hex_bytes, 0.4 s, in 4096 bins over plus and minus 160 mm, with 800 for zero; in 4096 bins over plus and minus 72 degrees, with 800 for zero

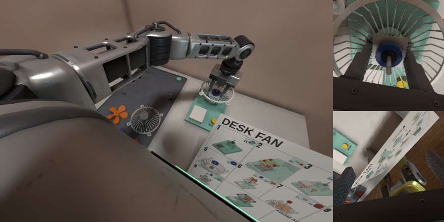R 380 55 28, 0 100 0, 38 0 -92, 110. L 245 406 378, 0 100 0, 82 0 -57, 51. Base. Head 32 57. Camera 511, 0 84 54, 100 0 0

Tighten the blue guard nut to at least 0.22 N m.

8008008008008008000008008008007FD8052A6898800800800800800
